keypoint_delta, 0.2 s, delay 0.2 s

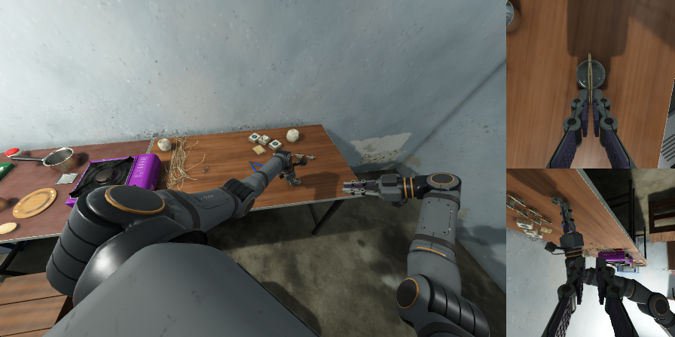R 350 521 340, -73 57 37, -42 6 -91, 14. L 203 739 521, 34 93 11, 31 0 -95, 4. Camera 760, 0 77 64, 100 0 0

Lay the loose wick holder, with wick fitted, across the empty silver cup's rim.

R500500500 L501500499502502487493501514
